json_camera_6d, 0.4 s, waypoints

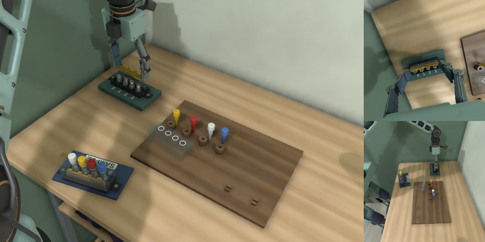R -144 -150 1004, 0 67 74, 81 44 -39, 92. Base. Camera 676, 3 -72 -69
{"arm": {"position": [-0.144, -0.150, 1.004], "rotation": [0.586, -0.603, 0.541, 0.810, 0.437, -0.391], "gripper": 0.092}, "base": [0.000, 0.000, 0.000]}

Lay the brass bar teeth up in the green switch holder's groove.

{"arm": {"position": [-0.145, -0.151, 1.006], "rotation": [0.580, -0.611, 0.539, 0.815, 0.439, -0.379], "gripper": 0.072}, "base": [0.000, 0.000, 0.000]}
